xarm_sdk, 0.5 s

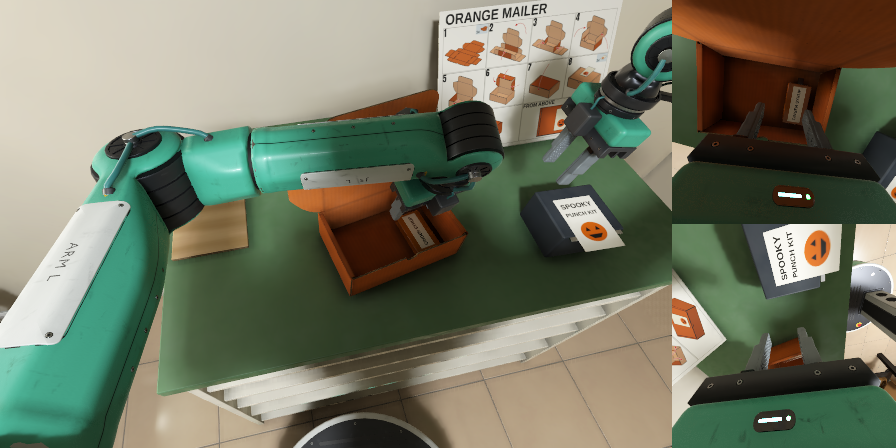R 534 -353 181, 0 15 -99, -100 -1 0, 40. L 523 -114 121, 27 8 -96, 27 -96 0, 57. Base. Camera 172 58 612, 56 -6 -83, -11 -99 -1
right.set_servo_cartesian([534.1, -353.2, 180.8, -179.7, 8.3, -89.5])
right.set_gripper_position(308)
left.set_servo_cartesian([523.5, -113.7, 121.3, -180.0, -16.3, 15.8])
left.set_gripper_position(437)
base.move(0.0, 0.0, 0.0)

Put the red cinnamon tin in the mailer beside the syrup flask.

right.set_servo_cartesian([534.4, -352.2, 181.0, -179.7, 8.3, -89.5])
left.set_servo_cartesian([472.9, 19.4, 129.6, -179.7, -16.2, 15.8])
base.move(0.1, 0.0, 0.0)
